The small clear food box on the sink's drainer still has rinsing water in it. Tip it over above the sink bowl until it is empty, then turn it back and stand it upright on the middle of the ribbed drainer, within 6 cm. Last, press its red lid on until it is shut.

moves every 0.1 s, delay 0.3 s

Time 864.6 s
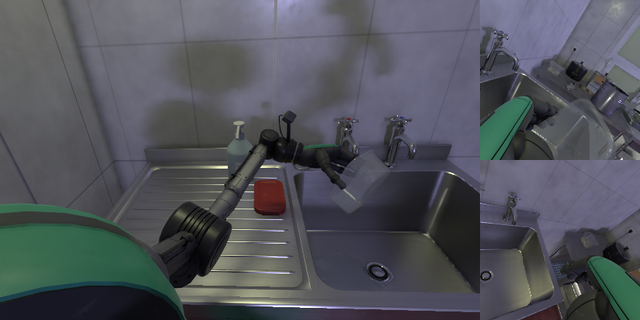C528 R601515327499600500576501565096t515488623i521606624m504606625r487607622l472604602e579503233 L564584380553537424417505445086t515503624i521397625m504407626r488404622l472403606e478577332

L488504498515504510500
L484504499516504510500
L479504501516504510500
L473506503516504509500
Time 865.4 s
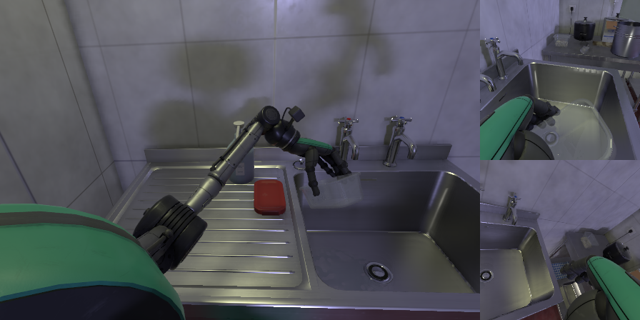C528 R601515327499600500576501565096t515488623i521606624m504606625r487607622l472604602e579503233 L551589381527581448410503457086t515503624i521397625m504407626r488404622l472403606e466576335

L450509509512505505500
L450509510512505505500
L449510510512506505500
L449509509511506504500
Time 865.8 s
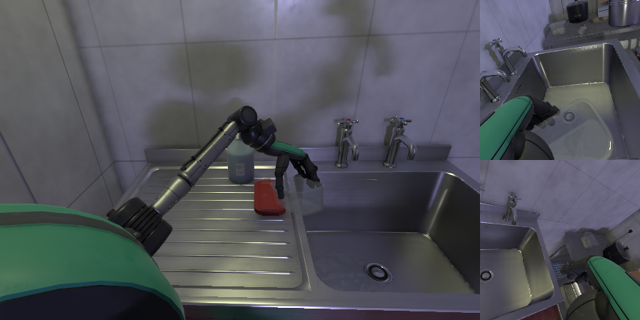C528 R601516327499600500576501565096t515488623i521606624m504606625r487607622l472604602e579503233 L531594385515593467406503466086t515503624i521397625m504407626r488404622l472403606e450576334

L449509509511505504500
L450510510511505504500
L453511512509504504500
L457512515507503504500
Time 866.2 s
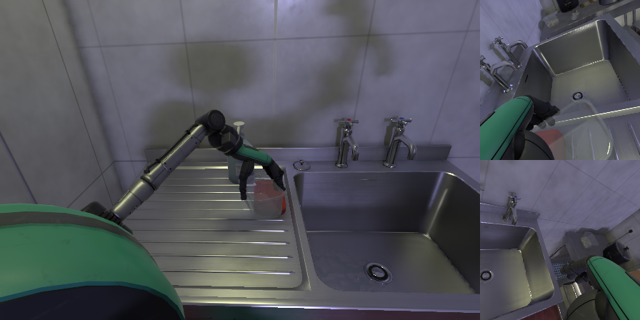C528 R601516327499600500576501565096t515488623i521606624m504606625r487607622l472604602e579503233 L508599390507598484404502474086t515503624i521397625m504407626r488404622l472403606e435574330

L463514520505502502500
L469515523502501501500
L476516522
L482517518t501463498i500517504m499502500l499499500
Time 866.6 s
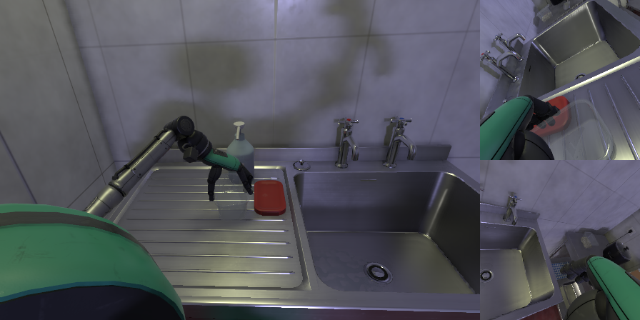C528 R601516327499600500576501565096t515488623i521606624m504606625r487607622l472604602e579503233 L488603397501600498402501480086t515503624i521397625m504407626r488404622l472403606e426574325

L489515511
L496512505
L500507501m500503500l500499499
L500502500
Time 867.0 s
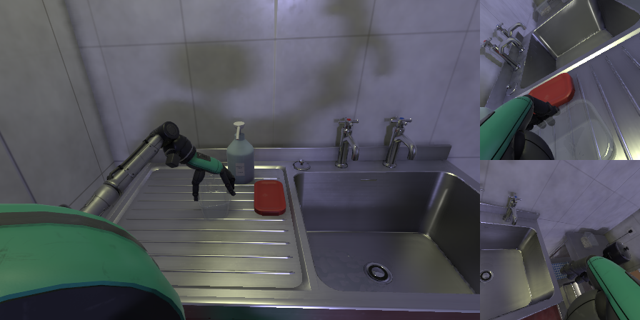C528 R601516327499600500576501565096t515488623i521606624m504606625r487607622l472604602e579503233 L477611406501600499402501481085t515502624i521397625m504407626r488404622l472403606e428572327

Lm500504500r500506501l500497498
Ll500502501
Lt500469499i500513503l500504502
Lt500474501i500510502m500502500r500505500l500504502
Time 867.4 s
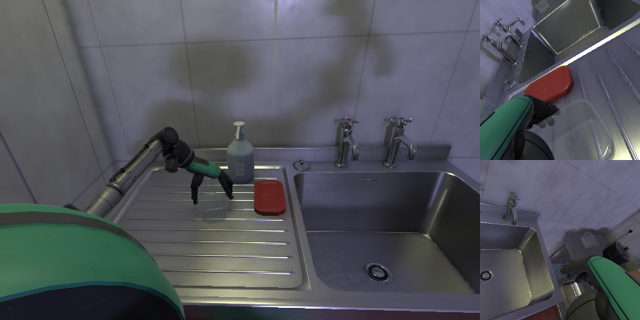C528 R601516327499600500576501565096t515488623i521606624m504606625r487607622l472604602e579503233 L475614407501600499402500481084t515501624i521396625m504406626r488403621l472401605e429573327

Lt503496502i500496498m500495498r500498499l501502501
Lt501517495i500482489m500477491r500486495l500495497
Lt504530486i500477485m500467485r500473488l498485490
Lt499531482r500471485l498478483
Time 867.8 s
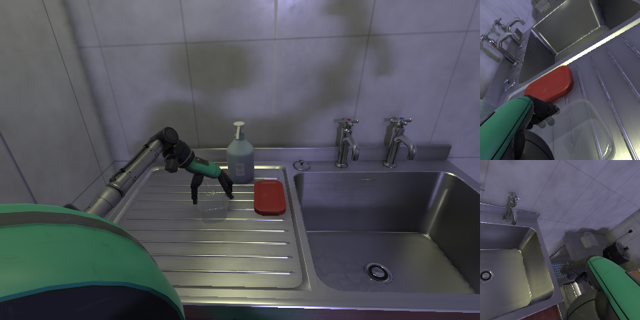C528 R601516327499600500576501565096t515488623i521606624m504606625r487607622l472604602e579503233 L475614408500600499402500481086t515501624i521395624m504406626r487403622l472402605e429573327

Lt498518488i500493494l498481483
Lt497506494i500496495m500494495l499487487
Lt498502497i500497497r500497498
L500499499t499497502i500505504m500503503r500503503l500500501
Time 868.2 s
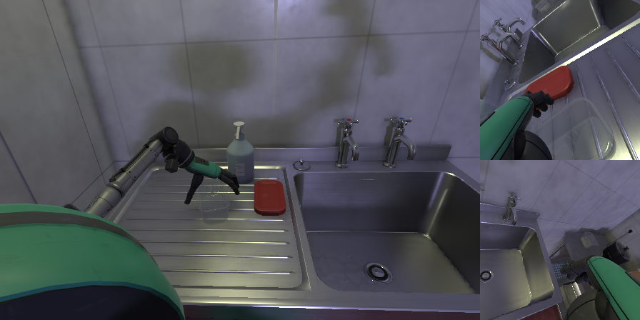C528 R601516327499600500576501565096t515488623i521606624m504606625r487607622l472604602e579503233 L475614408500600500402500481096t519530613i521374611m504376613r487378611l471388596e429573327

L501493497t499491508i500512510m500510509r500509508l502507508
L502485495t500488510i500513510m500511510r500513510l502510511
L507477493502501500500t500489507i500506504m500511508r500512508l502510510
L516474492503503500500i500505503m500506504r500507504l501504504
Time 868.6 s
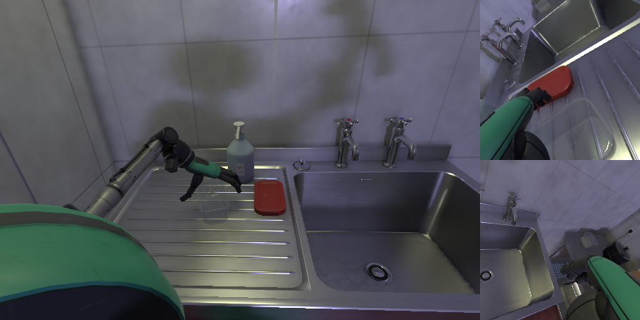C528 R601516327499600500576501565096t515488623i521606624m504606625r487607622l472604602e579503233 L475614407500600500402500481096t515535607i521372609m504371609r487370606l469375584e429573327

L530482496505506501500t500498502i500501501m500501500l500503503
L542493500508509501500t500502498i500506503m500502500
L547500503509510501500t500506496i500501501m500501501
L548501504510510500500t500501499
